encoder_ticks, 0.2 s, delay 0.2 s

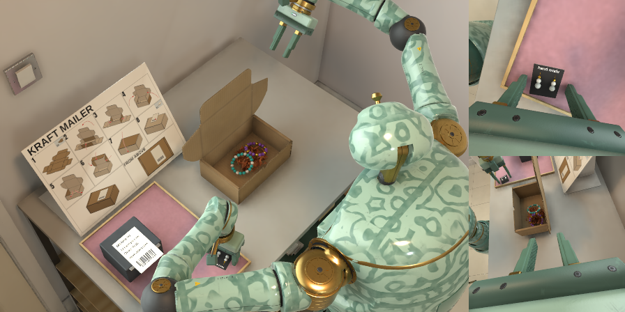R joints 122 43 -106 57 -71 106 -111, 615 -265 271, -1 65 -76, 100 2 0, 36. L joints 106 56 -114 131 -128 87 -24, 384 226 21, 0 0 -100, 97 26 0, 69. Torso joints 239. Base. Camera -130 735 1463, 40 -43 -81, -74 -68 0
3436,2537,846,2695,1239,3251,791,36,3254,2687,755,3543,593,3040,1777,69,239,0,0,2048

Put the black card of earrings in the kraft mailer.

3437,2536,846,2694,1238,3252,791,36,3252,2688,753,3542,591,3037,1776,45,239,0,0,2048
